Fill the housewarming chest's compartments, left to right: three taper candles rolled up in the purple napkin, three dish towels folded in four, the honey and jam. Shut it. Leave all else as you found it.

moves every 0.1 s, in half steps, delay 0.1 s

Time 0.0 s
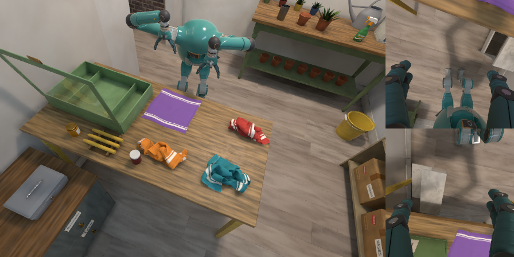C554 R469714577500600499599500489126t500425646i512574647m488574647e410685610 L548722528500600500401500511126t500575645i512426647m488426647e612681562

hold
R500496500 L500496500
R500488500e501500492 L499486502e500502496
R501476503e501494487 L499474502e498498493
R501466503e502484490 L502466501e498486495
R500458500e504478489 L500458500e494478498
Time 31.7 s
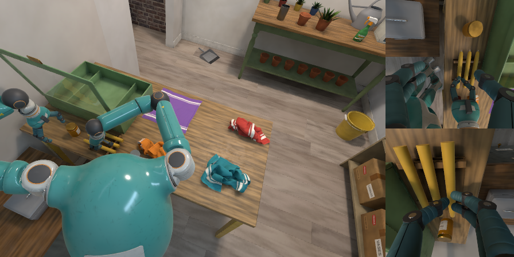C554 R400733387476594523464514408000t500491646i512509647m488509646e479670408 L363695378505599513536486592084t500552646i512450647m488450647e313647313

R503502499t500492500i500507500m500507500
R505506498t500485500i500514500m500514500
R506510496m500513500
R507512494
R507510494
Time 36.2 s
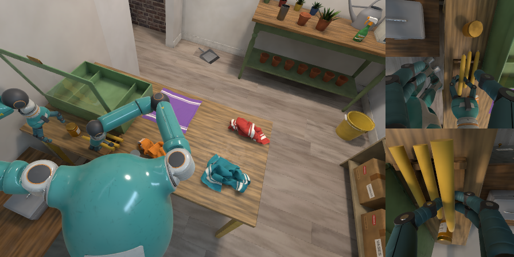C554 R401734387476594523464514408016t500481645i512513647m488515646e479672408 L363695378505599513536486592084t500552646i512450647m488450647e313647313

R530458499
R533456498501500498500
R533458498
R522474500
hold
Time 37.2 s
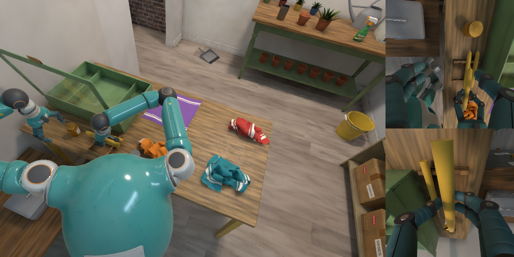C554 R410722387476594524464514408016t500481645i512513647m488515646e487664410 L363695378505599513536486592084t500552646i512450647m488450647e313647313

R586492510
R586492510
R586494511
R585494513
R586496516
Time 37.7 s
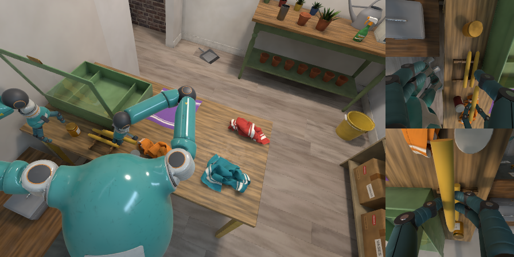C554 R433721389476594524464514408015t500481645i512513647m488515646e509662412 L363695378505599513536486592084t500552646i512450647m488450647e313647313

R584498521
R582498527500500500500
R577498529e605520467
R561500525e576582475
R545500522500500500500e550618481
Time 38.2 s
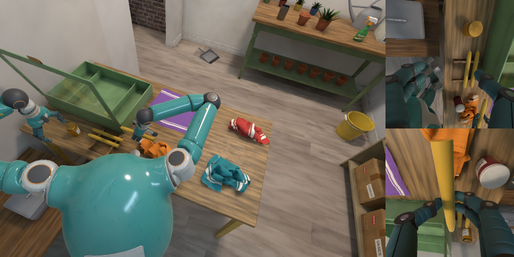C554 R455720395476594524464514408015t500481645i512513647m488515646e537663406 L363695378505599513536486592084t500552646i512450647m488450647e313647313

R537502521e538606480
R538502523e538564474
R545504539498500499500e554526465
R551506558497500501500
R551512573497500503500
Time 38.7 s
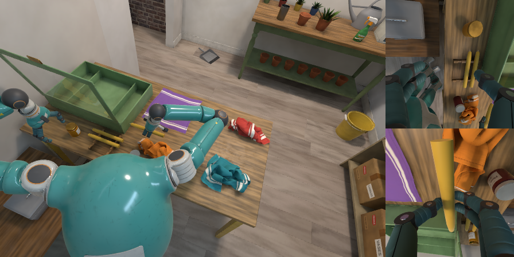C554 R466721403476594522465513407015t500481645i512513647m488515646e550684399 L363695378505599513536486592084t500552646i512450647m488450647e313647313

R545512584497502503500
R540514590495502502500
R538514592495500502500
R538516590495500502500
R541514589497500503500
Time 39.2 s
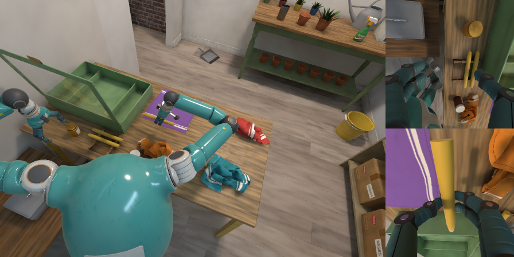C554 R478724426474595517464507407015t500481645i512513647m488515646e561683390 L363695378505599513536486592084t500552646i512450647m488450647e313647313

R541514589497500503500
R541514589497500501500
R538516590496500500500
R538516590496500500500
R538518585497500501500
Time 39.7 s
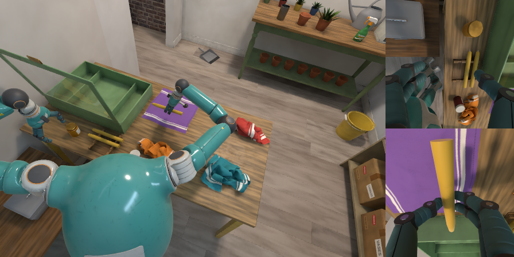C554 R489728450472595513464502407015t500481645i512513647m488515646e559685391 L363695378505599513536486592084t500552646i512450647m488450647e313647313

R534520579497500501500
R529524571
R524524561
R522526555
R520528555
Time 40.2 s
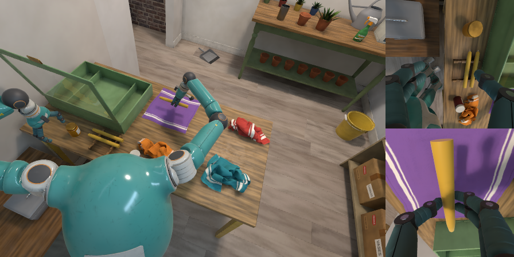C554 R498734469471595510465499406015t500481645i512513647m488515646e550688398 L363695378505599513536486592084t500552646i512450647m488450647e313647313

R520528555
R519526552
R512518535
hold
hold
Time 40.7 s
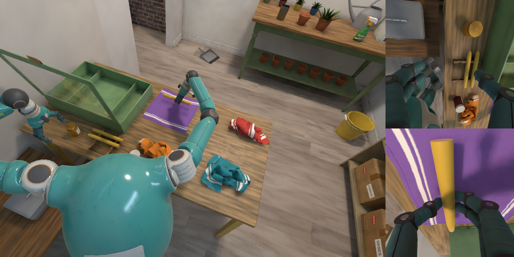C554 R502740481471595510465499406015t500481645i512513647m488515646e540689403 L363695378505599513536486592084t500552646i512450647m488450647e313647313

hold
R502508501
R501518503
R499524502
R500522500
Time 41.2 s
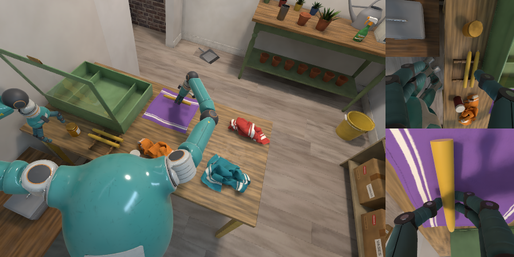C554 R502743481471595511465500406015t500481645i512513647m488515646e539690403 L363695378505599513536486592084t500552646i512450647m488450647e313647313

R502520501
R501520503
hold
hold
R500500500
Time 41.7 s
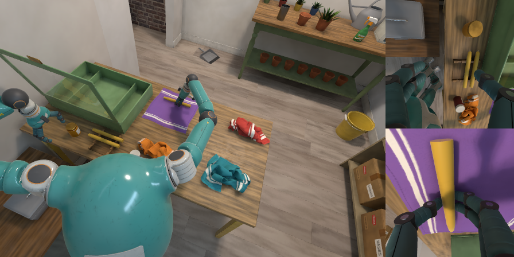C554 R502747481471595511465500406015t500481645i512513647m488515646e538693403 L363695378505599513536486592084t500552646i512450647m488450647e313647313

hold
Rt500509497i500493497m500492497
Rt500503499i500498499m500497499
Rt500499500i500501500m500501500
Rt500498500i500502500m500502500
Rt500498500i500503500m500503500
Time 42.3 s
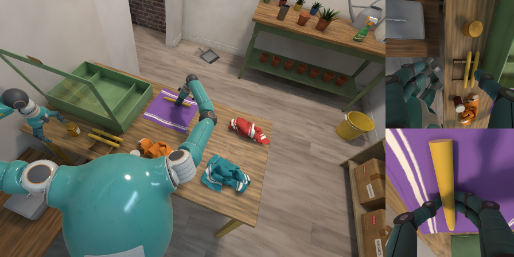C554 R502747481471595511465500407018t500479645i512513646m488516647e538693403 L363695378505599513536486592084t500552646i512450647m488450647e313647313

hold
hold
Ri500502500m500502500
Rt500502500i500505500m500503500
Rt500501500m500502500
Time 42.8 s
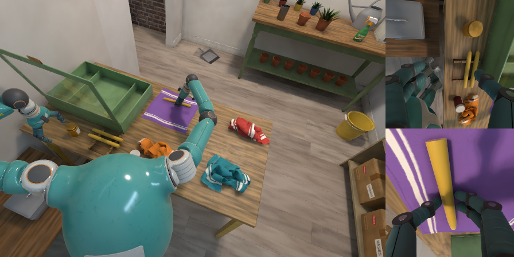C554 R502747481471595511465500406023t500478645i512517646m488519647e538693403 L363695378505599513536486592084t500552646i512450647m488450647e313647313

hold
hold
hold
R500488500
R500476500
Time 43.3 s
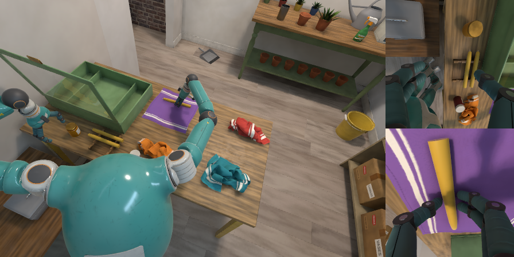C554 R502747481471595511465500407024t500479645i512520646m488520647e538693403 L363695378505599513536486592084t500552646i512450647m488450647e313647313

R500468500
R500468500e506480500
R500468500e506480502
R500472500e504484501
R498484499
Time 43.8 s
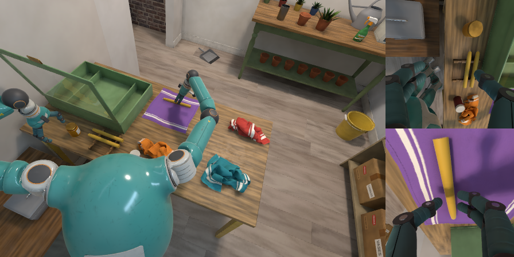C554 R502739481471595511464500407024t500479645i512521646m488520647e540689403 L363695378505599513536486592084t500552646i512450647m488450647e313647313

hold
hold
R488488470
R475476437
R472470423
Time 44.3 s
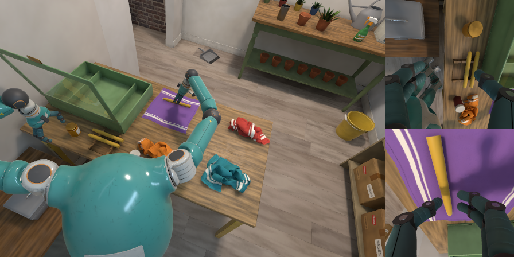C554 R500736477472595511464500407024t500479645i512521646m488520647e542688403 L363695378505599513536486592084t500552646i512450647m488450647e313647313

R470470422
R467472423
R465474423
R462476421500500500500
R456478419504500501500e527486480
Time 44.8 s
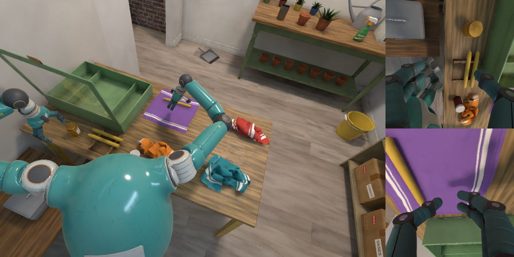C554 R491729456472595512464501407024t500479645i512521646m488520647e555687395 L363695378505599513536486592084t500552646i512450647m488450647e313647313

R452482417504500500500
R450486417505500498500
R449488416507498498500
R447488415507498498500
R449488416507500498500
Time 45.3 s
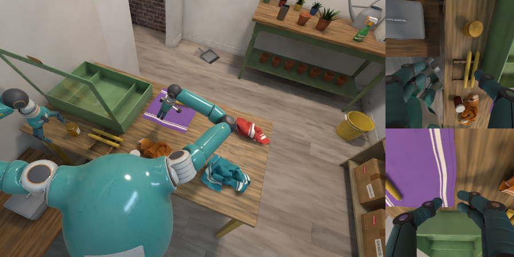C554 R478725434473595518464508407024t500479645i512521646m488520647e559684391 L363695378505599513536486592084t500552646i512450647m488450647e313647313

R446488417507500498500
R446488417505500498500
R446488417505500498500
R446490417505500498500
R443492420507498498500
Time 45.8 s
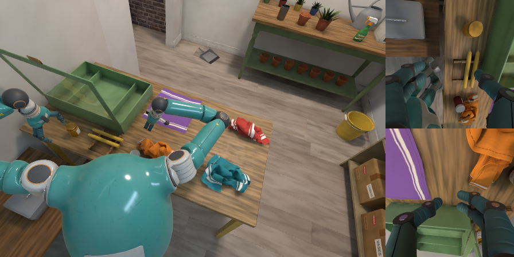C554 R464722412475594525464515408024t500479645i512521646m488520647e552685397 L363695378505599513536486592084t500552646i512450647m488450647e313647313

R439494430
R438498438501500498500
R434502443
R431502446e396492531
R430506454e403476523
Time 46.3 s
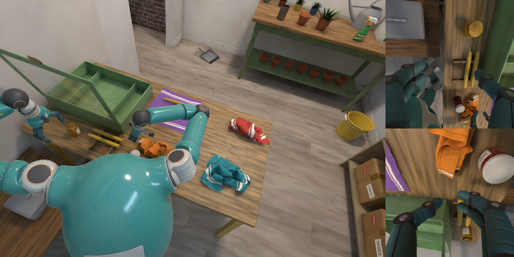C554 R447721394476593527465518408024t500479645i512521646m488520647e528687408 L363695378505599513536486592084t500552646i512450647m488450647e313647313

R429510462
R429514477
R433516491
R432520504
R431524512
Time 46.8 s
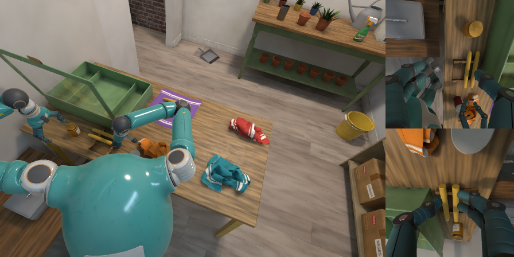C554 R428724388476593527465517408025t500479645i512521646m488520647e504685412 L363695378505599513536486592084t500552646i512450647m488450647e313647313

R430524516
R432524517
R439524515
R447526514
R458532514
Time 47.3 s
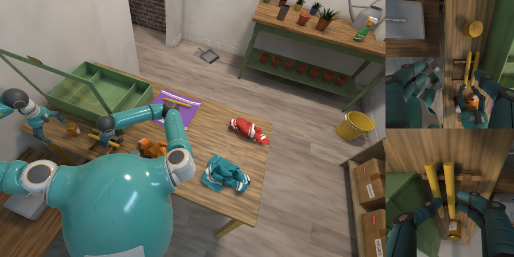C554 R410731392476593527465517408025t500479645i512521646m488520647e490688410 L363695378505599513536486592084t500552646i512450647m488450647e313647313

R472536513
R486524508
hold
R500500500
hold
R499502502
